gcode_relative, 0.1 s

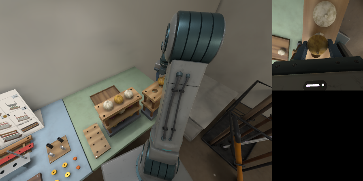R 427 -257 281, 0 0 -100, -84 -55 0, 52. Base. Camera -4 117 772, 62 -28 -73, -41 -91 0

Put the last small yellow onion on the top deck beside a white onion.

G91 G1 X0.0 Y0.0 Z0.0 A0.0 B0.0 C0.0 S42.0
